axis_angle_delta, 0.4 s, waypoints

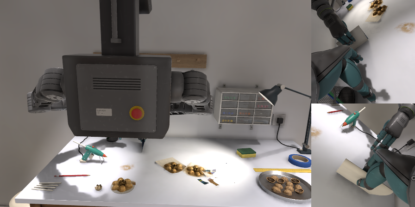R 547 -12 810, 1 0 -100, -10 99 0, 0, tips 16 31 125, 21 46 124, 4 47 125, -13 48 122. L 529 176 834, -1 14 -99, -10 99 14, 96, tips 15 11 123, 21 -104 125, 4 -105 125, -12 -105 122. Base. Camera -762 -145 1395, 97 4 -25, 4 -100 2

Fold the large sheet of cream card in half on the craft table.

right position: -0.1 0.0 0.1; rotation: 0.55 -0.32 -0.77 2.6; thumb: -0.1 0.4 -0.1; index: 0.0 0.0 0.0; middle: 0.0 -0.1 0.0; ring: 0.0 0.0 -0.1
left position: 0.0 0.0 0.0; gripper: 9.6; thumb: 0.0 -0.1 0.0; index: 0.0 0.0 0.0; middle: 0.0 0.0 0.0; ring: 0.0 0.0 0.0
